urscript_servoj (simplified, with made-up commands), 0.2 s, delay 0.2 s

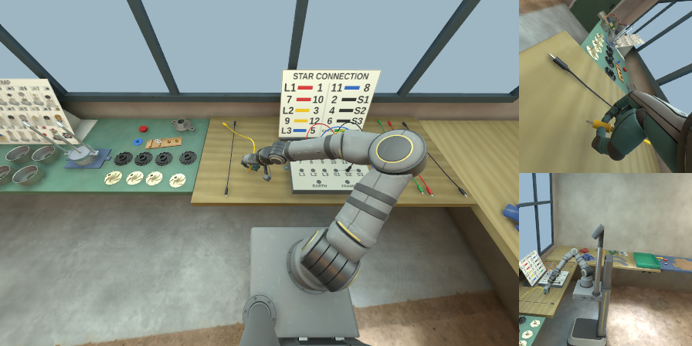R joints 45 50 68 124 -74 10 2, 439 201 38, 17 4 -99, 38 92 10, 3, tips 15 26 90, 16 45 92, 5 38 52. Torso joints 526. Base. Head 0 57. Camera 9 158 664, 54 0 -84, 0 -100 0
servoj([0.7791, 0.8663, 1.1873, 2.1613, -1.2873, 0.1772, 0.0427])
rq_move(246)
set_thumb([0.015, 0.026, 0.090])
set_index([0.016, 0.045, 0.092])
set_middle([0.005, 0.038, 0.052])
set_torso([0.526])
set_base([0.000, 0.000, 0.0000])
set_head([-0.0017, 0.9994])

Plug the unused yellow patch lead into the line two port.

servoj([1.0459, 0.4676, 1.0604, 2.3353, -1.5072, -0.2521, -0.0569])
rq_move(255)
set_thumb([0.016, 0.035, 0.085])
set_index([0.019, 0.033, 0.084])
set_base([0.000, 0.000, -0.0001])
set_head([-0.0035, 0.9992])
